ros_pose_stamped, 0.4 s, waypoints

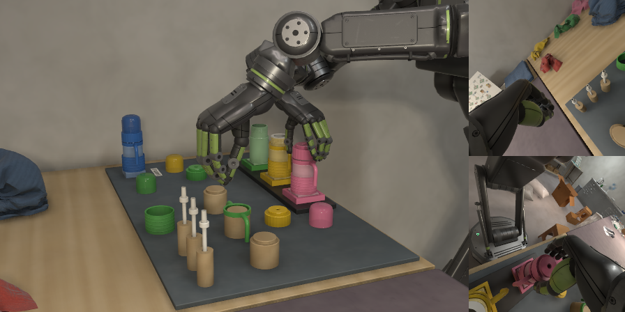R 369 -147 132, 0 -1 -100, -56 83 -1, 65, tips 15 7 124, 21 87 126, 4 87 126, -13 86 122, -27 88 110. L 680 178 216, 0 -1 -100, -98 17 0, 0, tips 15 -41 124, 22 -51 126, 4 -50 125, -12 -51 121, -28 -53 110. Base. Camera 939 912 470, -34 -90 -28, -94 35 -1
right_pose: {position: {x: 0.3691, y: -0.1473, z: 0.1322}, orientation: {x: 0.295, y: -0.956, z: 0.004, w: 0.004}}
right_gripper: {position: 0.0646}
right_thumb: {thumb_x: 0.0150, thumb_y: 0.0071, thumb_z: 0.1245}
right_index: {index_x: 0.0214, index_y: 0.0867, index_z: 0.1256}
right_middle: {middle_x: 0.0035, middle_y: 0.0866, middle_z: 0.1255}
right_ring: {ring_x: -0.0128, ring_y: 0.0862, ring_z: 0.1220}
right_little: {little_x: -0.0268, little_y: 0.0875, little_z: 0.1097}
left_pose: {position: {x: 0.6798, y: 0.1779, z: 0.2161}, orientation: {x: 0.643, y: -0.766, z: 0.004, w: 0.003}}
left_gripper: {position: 0.0000}
left_thumb: {thumb_x: 0.0147, thumb_y: -0.0412, thumb_z: 0.1241}
left_index: {index_x: 0.0216, index_y: -0.0511, index_z: 0.1259}
left_middle: {middle_x: 0.0039, middle_y: -0.0498, middle_z: 0.1250}
left_ring: {ring_x: -0.0123, ring_y: -0.0511, ring_z: 0.1215}
left_little: {little_x: -0.0279, little_y: -0.0529, little_z: 0.1095}
base: {forward: 0.0000, left: 0.0000, turn_left: 0.000}

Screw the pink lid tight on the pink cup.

right_pose: {position: {x: 0.3697, y: -0.1477, z: 0.1318}, orientation: {x: 0.278, y: -0.961, z: 0.004, w: 0.005}}
right_gripper: {position: 0.0544}
right_thumb: {thumb_x: 0.0150, thumb_y: 0.0121, thumb_z: 0.1245}
right_index: {index_x: 0.0214, index_y: 0.0817, index_z: 0.1256}
right_middle: {middle_x: 0.0035, middle_y: 0.0806, middle_z: 0.1256}
right_ring: {ring_x: -0.0127, ring_y: 0.0801, ring_z: 0.1220}
right_little: {little_x: -0.0279, little_y: 0.0855, little_z: 0.1097}
left_pose: {position: {x: 0.6805, y: 0.1780, z: 0.2154}, orientation: {x: 0.643, y: -0.766, z: 0.003, w: 0.003}}
left_gripper: {position: 0.0003}
left_thumb: {thumb_x: 0.0149, thumb_y: -0.0448, thumb_z: 0.1230}
left_index: {index_x: 0.0212, index_y: -0.0482, index_z: 0.1249}
left_middle: {middle_x: 0.0039, middle_y: -0.0498, middle_z: 0.1248}
left_ring: {ring_x: -0.0124, ring_y: -0.0510, ring_z: 0.1215}
left_little: {little_x: -0.0278, little_y: -0.0529, little_z: 0.1095}
base: {forward: 0.0000, left: -0.0001, turn_left: 0.000}
